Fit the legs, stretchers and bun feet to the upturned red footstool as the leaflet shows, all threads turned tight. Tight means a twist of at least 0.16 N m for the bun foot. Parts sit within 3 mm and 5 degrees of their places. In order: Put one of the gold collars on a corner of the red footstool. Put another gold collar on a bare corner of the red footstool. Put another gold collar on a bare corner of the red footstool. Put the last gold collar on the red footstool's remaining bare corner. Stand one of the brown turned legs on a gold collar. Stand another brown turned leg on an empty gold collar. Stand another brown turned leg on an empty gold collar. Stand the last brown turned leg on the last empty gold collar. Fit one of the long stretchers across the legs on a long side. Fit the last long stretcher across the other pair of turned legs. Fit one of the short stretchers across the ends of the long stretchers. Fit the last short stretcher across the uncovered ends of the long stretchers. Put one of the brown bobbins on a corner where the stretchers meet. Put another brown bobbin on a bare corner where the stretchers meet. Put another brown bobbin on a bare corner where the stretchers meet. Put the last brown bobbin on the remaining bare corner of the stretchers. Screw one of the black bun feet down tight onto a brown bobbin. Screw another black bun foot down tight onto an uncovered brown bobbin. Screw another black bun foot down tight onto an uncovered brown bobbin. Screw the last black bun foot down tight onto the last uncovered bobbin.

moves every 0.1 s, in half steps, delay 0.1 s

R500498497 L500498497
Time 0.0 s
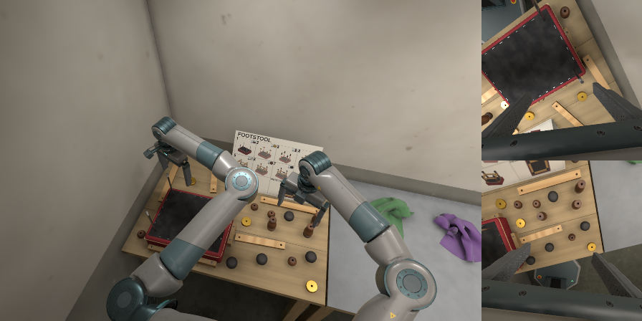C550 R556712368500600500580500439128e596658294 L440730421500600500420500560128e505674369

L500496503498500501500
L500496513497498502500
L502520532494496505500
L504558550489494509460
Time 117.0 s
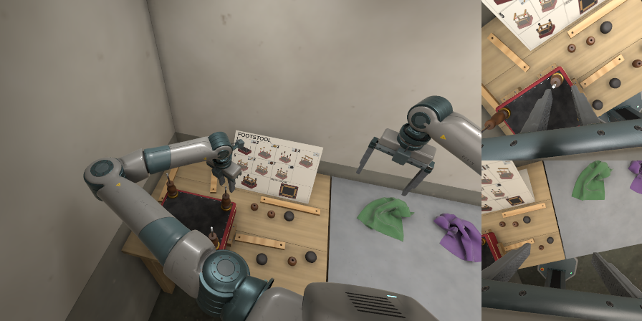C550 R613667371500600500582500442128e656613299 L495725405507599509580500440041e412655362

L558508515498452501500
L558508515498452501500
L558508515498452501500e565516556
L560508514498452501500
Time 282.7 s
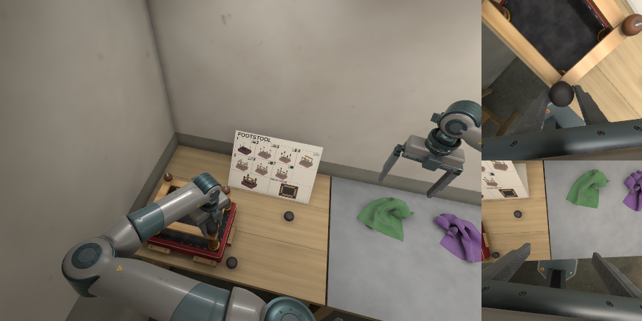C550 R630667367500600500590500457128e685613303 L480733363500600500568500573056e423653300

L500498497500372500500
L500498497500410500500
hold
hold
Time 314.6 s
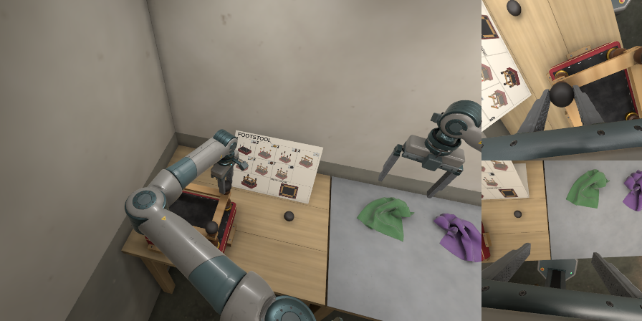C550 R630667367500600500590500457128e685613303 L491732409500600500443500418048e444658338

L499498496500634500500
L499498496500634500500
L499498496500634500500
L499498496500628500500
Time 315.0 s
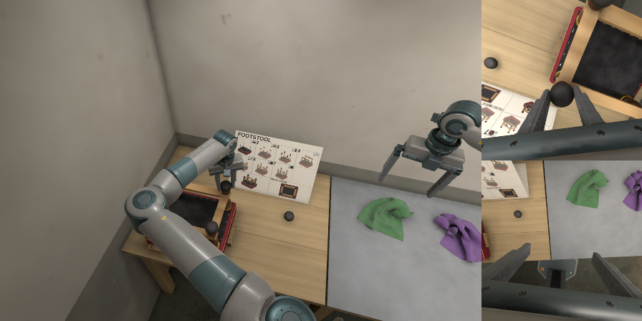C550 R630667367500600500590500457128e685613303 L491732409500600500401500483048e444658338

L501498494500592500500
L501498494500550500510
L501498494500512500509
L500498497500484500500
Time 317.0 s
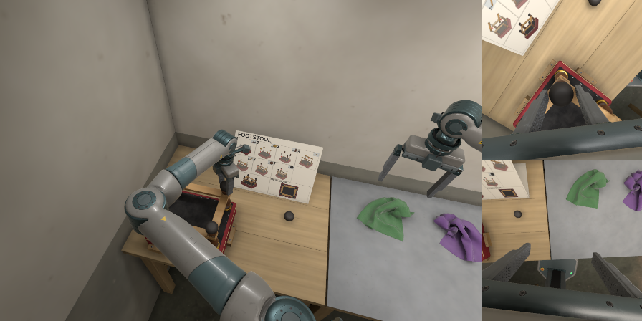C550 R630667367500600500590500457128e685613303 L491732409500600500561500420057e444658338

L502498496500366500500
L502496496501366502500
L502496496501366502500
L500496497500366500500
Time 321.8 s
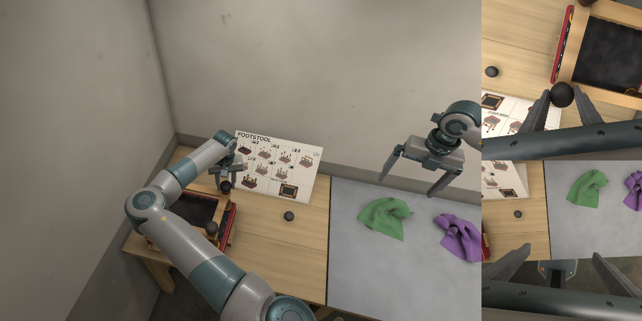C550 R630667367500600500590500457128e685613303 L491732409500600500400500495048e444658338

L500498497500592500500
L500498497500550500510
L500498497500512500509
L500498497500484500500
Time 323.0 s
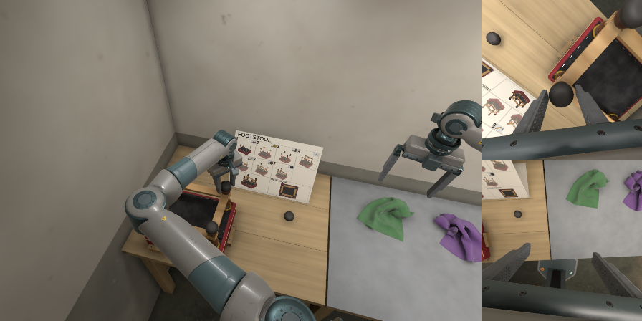C550 R630667367500600500590500457128e685613303 L491733409500600500424500435057e444658338

L502496496502366499500e501494504
L502498496500366500500
L500496497500364500500
L500496497500364500500
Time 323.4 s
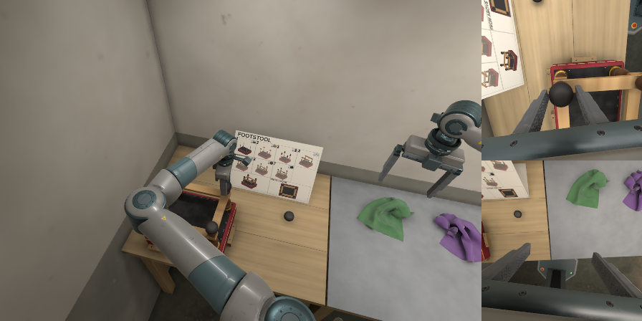C550 R630667367500600500590500457128e685613303 L491733409500600500493500400057e444657338

L500498497501366502500
L500498497501366502500
L502498496500366500500
L503496498502366499500
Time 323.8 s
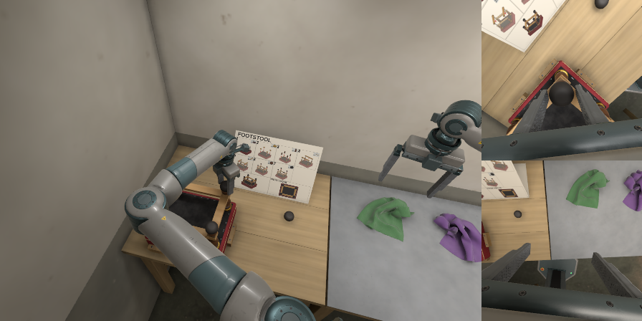C550 R630667367500600500590500457128e685613303 L491733409500600500567500426057e444658338

L502496496500366500500
L500496497500366500500
L500498497500366500500e504498505
L500498497501366502500
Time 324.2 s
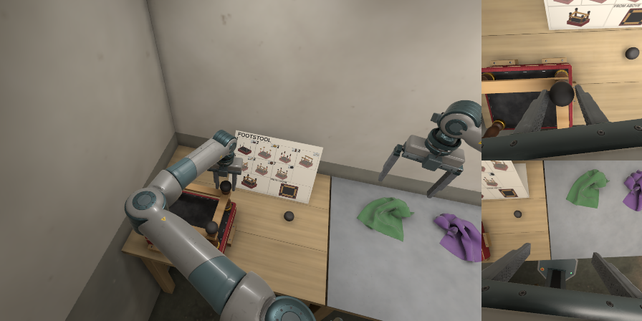C550 R630667367500600500590500457128e685613303 L491733409500600500600500496057e444658338

L500498497501366502500
L502498496500366500500
L502496496500366500500
L500496497500364500500
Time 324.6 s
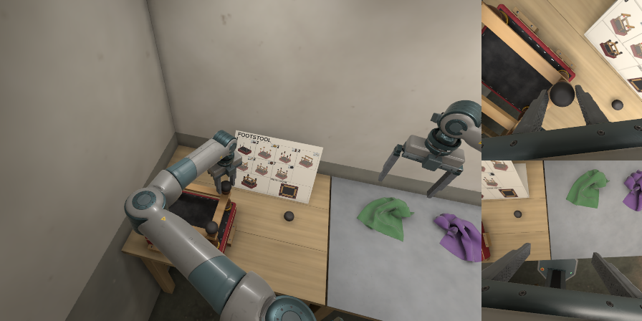C550 R630667367500600500590500457128e685613303 L491733409500600500572500569057e444658338

L502496499500364500500
L502498499500366500500e503494508
L500498497500366500500
L500496497500374500500
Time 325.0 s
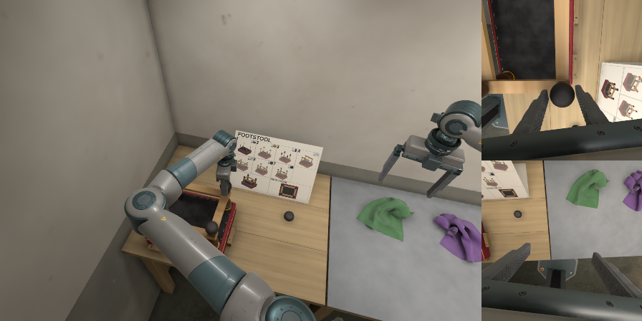C550 R630667367500600500590500457128e685613303 L491733409500600500501500600057e444658338

L502496496500410500500
L502496496500452500500
hold
hold
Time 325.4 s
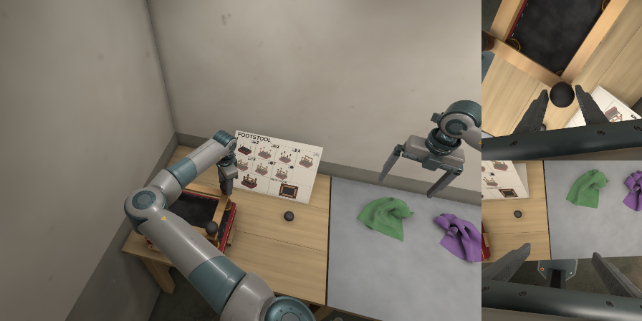C550 R630667367500600500590500457128e685613303 L491733409500600500453500588057e444658338

hold
hold
L500498497500508500460
L500498497500522500460
L502498496500558500460
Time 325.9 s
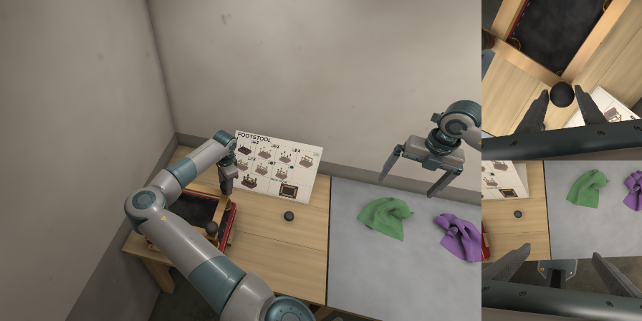C550 R630667367500600500590500457128e685613303 L491733409500600500453500588048e444658338

L502498496500594500490
L502498496500620500490
L502498496500632500490
L502498496500634500500
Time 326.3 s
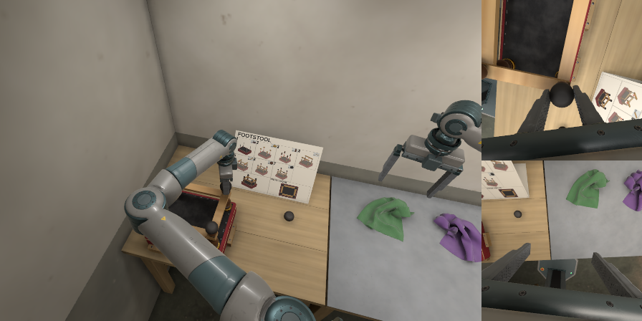C550 R630667367500600500590500457128e685613303 L491733409500600500498500600048e444658338

L502498496500634500500
L501498494500634500500
L501498494500636500500e502498503
L501498494500636500500
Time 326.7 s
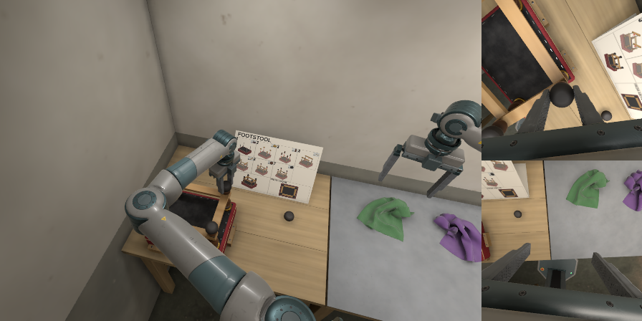C550 R630667367500600500590500457128e685613303 L491733409500600500570500572048e444658338

L501498494500634500500
L501498494500634500500
L501498494500634500500
L501498494500636500500
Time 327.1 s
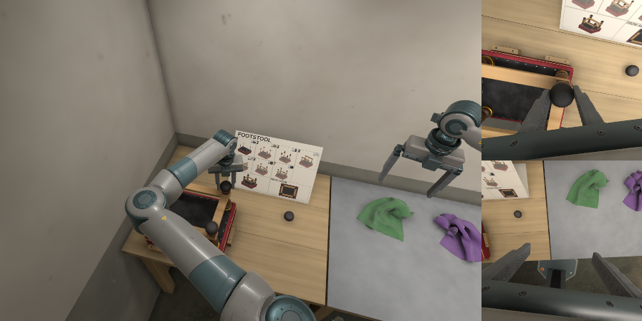C550 R630667367500600500590500457128e685613303 L491733409500600500600500500048e444658338

L499498493500634500500e502494506
L499498493500634500500
L499498493500634500500
L498498494500634500500
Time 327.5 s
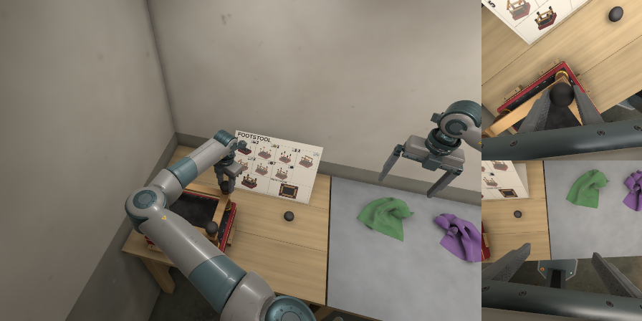C550 R630667367500600500590500457128e685613303 L492733409500600500569500428048e444657338

L498498494500634500500
L498498494500634500500
L498498494500636500500
L499498496500636500500
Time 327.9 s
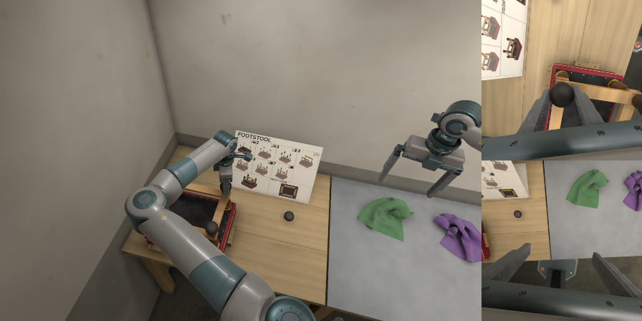C550 R630667367500600500590500457128e685613303 L492733409500600500497500400048e444658338

L499498496500634500500
L499498496500634500500
L499498496500634500500e502498503
L499498496500634500500
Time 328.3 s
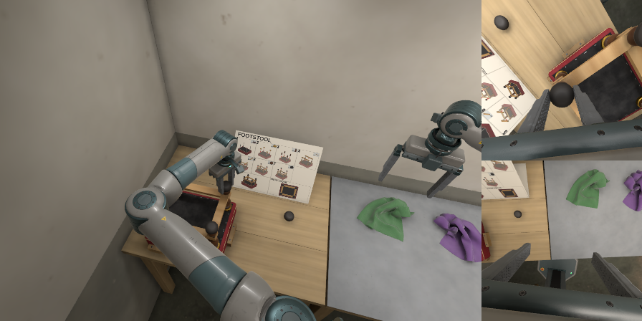C550 R630667367500600500590500457128e685613303 L492733409500600500426500433048e444658338

L499498496500634500500
L499498496500634500500
L500498497500628500500
L500498497500592500500
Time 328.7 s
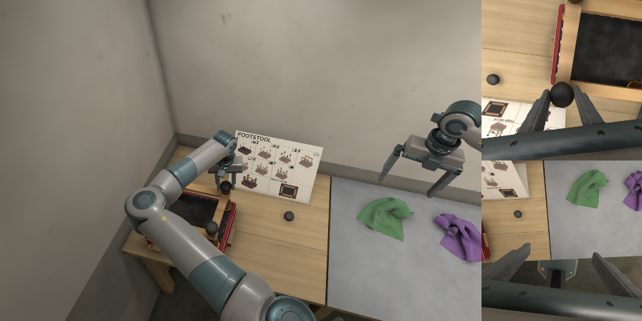C550 R630667367500600500590500457128e685613303 L491733409500600500400500506048e444658338

L500498497500550500510
L500498497500512500508
L500498497500486500500
L502498496500444500500
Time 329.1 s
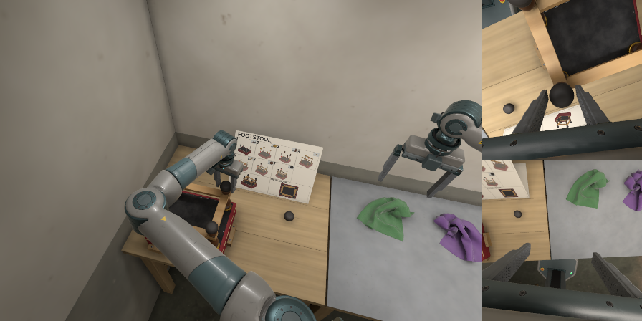C550 R630667367500600500590500457128e685613303 L491733409500600500411500545056e444658338

L502498496500406500500e502498503
L502496496500378500500
L502496499500368500500
L500496497500366500500
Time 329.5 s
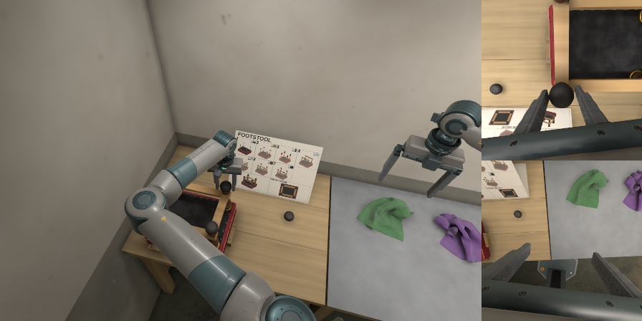C550 R630667367500600500590500457128e685613303 L491733409500600500400500501056e444658338

L500498497500366500500
L500498497500366500500e503496508
L500496497500366500500
L502496499501366502500
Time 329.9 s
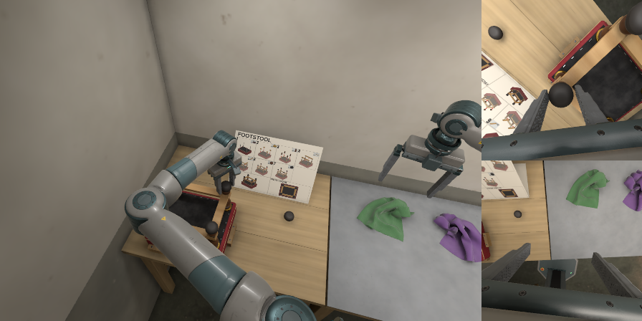C550 R630667367500600500590500457128e685613303 L491733409500600500429500429056e444658338

L502496496500366500500
L502498496500366500500
L502496496500366500500
L500496497500366500500
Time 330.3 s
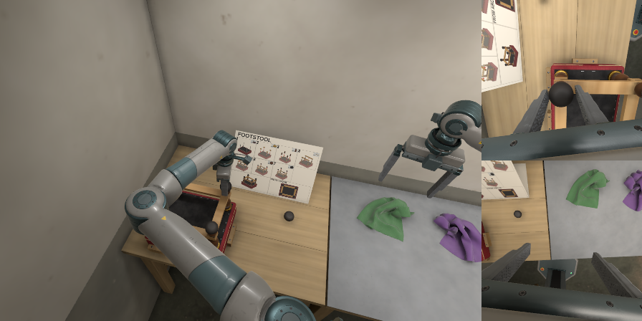C550 R630667367500600500590500457128e685613303 L491733409500600500501500400056e444658338

L502498496501366502500
L502498496501366502500
L503498498501366502500e502498503
L502496499500364500500
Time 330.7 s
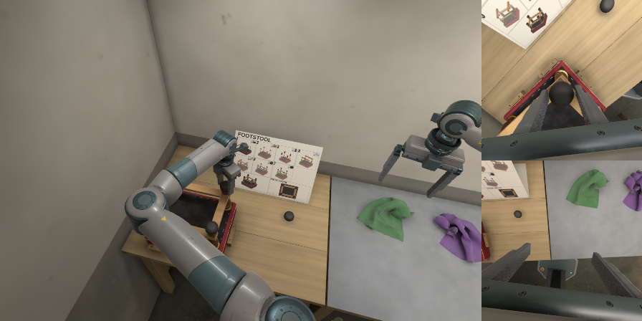C550 R630667367500600500590500457128e685613303 L491733409500600500573500431056e444658338

L500496497500364500500
L500496497500366500500
L500498497500366500500
L500498497501366502500
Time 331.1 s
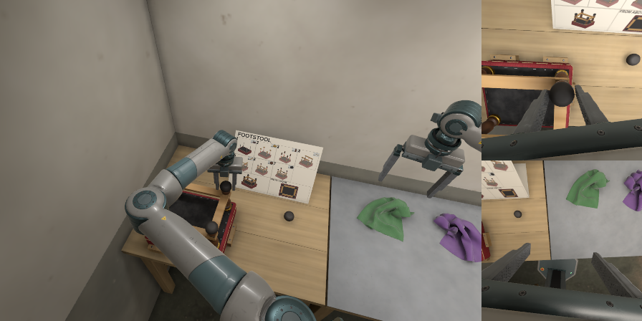C550 R630667367500600500590500457128e685613303 L491733409500600499600500505056e444658338

L500498497501366502500
L502496496501366502500e502498503
L502496496500366500500
L502496496500366500500
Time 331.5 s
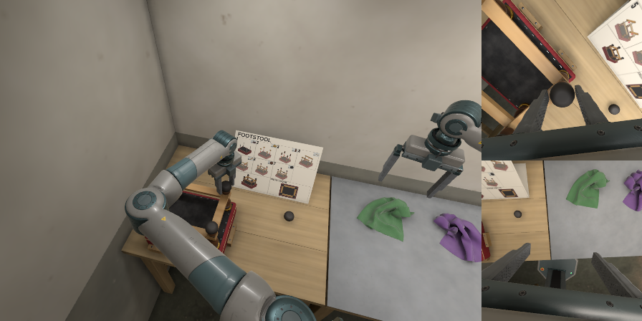C550 R630667367500600500590500457128e685613303 L491733409500600500566500575056e444658338

L500498497500366500500
L500498497500366500500
L502498499500372500500
L500498497500410500500
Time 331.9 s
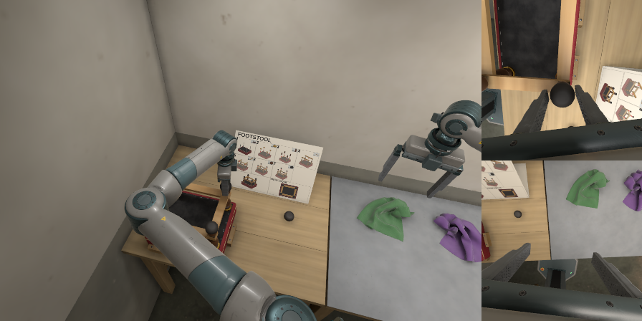C550 R630667367500600500590500457128e685613303 L491733409500600500493500600056e444658338

L502496496500452500500
L502496496
hold
hold
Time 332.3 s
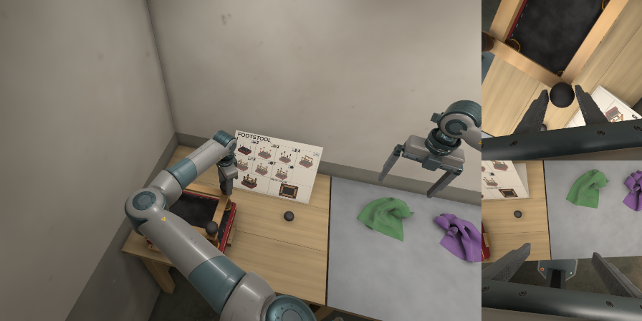C550 R630667367500600500590500457128e685613303 L491733409500600500454500589056e444659338

hold
L500498497500508500460
L500498497501522502460
L502498496500558500460e503494508
L502498496500592500490
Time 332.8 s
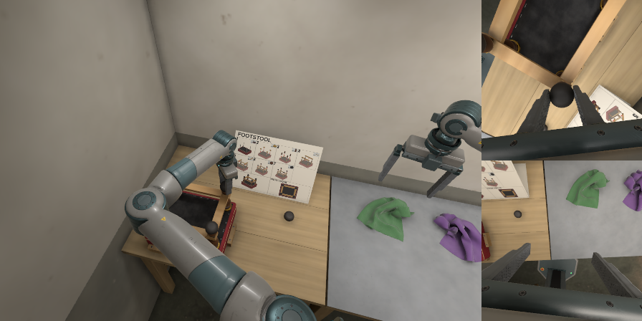C550 R630667367500600500590500457128e685613303 L491733409500600500458500591048e444659338

L502498496500618500490
L502498496500628500490
L502498496500632500500
L502498496500632500500
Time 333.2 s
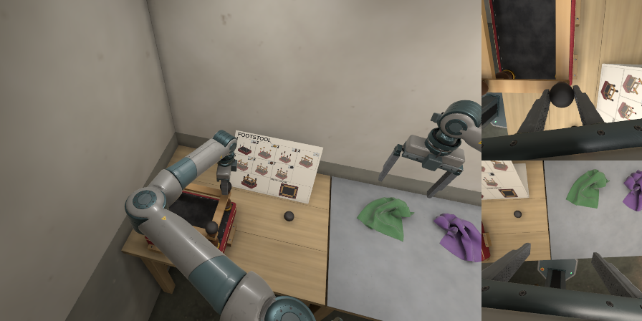C550 R630667367500600500590500457128e685613303 L491733409500600500518500598048e444658338

L501498494500632500500
L501498494500630500500
L501498494500630500500
L501498494500632500500e502498503
